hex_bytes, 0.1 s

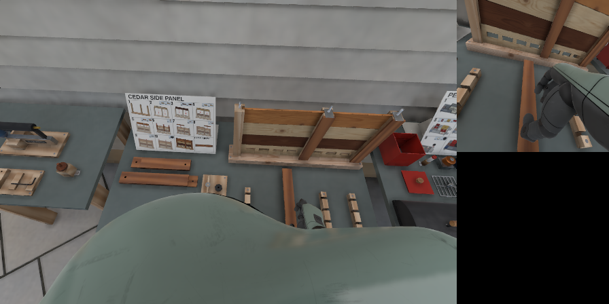R 266 916 219, -29 95 13, 38 -1 92, 34, tips 21 20 133, 21 93 135, 8 52 90, -13 48 79. Base. Head -24 60. Camera 1688, 0 87 50, 100 0 0

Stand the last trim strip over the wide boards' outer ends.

7E47CB7F676982C971B49800800800800800800800800800800800800800800800800800
